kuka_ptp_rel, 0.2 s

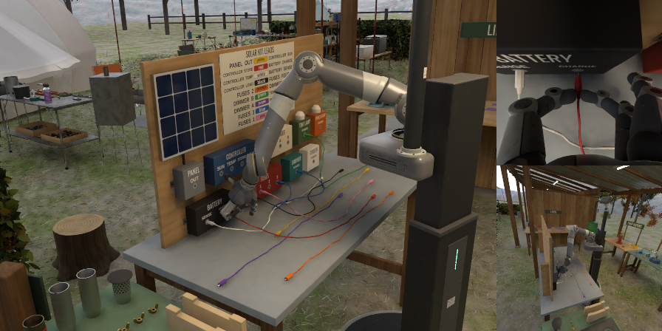R joints -37 64 22 96 88 -40 44, 512 482 50, 49 12 -86, 26 -97 1, 6, tips 0 -17 158, 30 94 176, 0 12 161, -30 95 176. Torso joints 898. Base. Camera -923 1364 851, 78 -53 -33, -57 -82 -4

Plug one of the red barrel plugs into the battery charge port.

PTP_REL {A1 0.06, A2 0.07, A3 0.03, A4 -0.37, A5 0.38, A6 0.08, A7 -0.59}
GRIP(0.0)
